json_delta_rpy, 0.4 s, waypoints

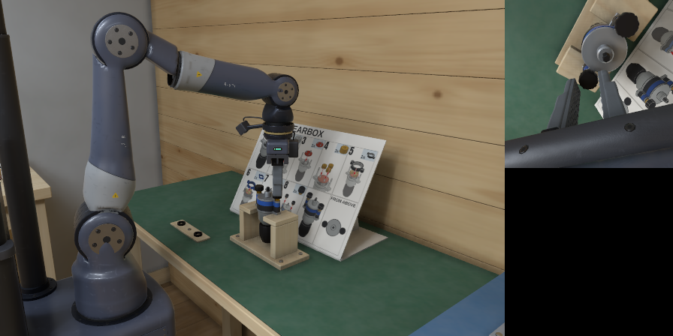R 427 -104 167, 0 0 -100, 66 75 0, 24. Base. Camera -193 -830 492, 58 77 -28, 80 -60 -1

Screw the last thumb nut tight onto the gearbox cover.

{"arm": {"position": {"x": -4.9, "y": 1.7, "z": 43.3}, "rotation": {"roll": 0.1, "pitch": 0.0, "yaw": 0.5}}}
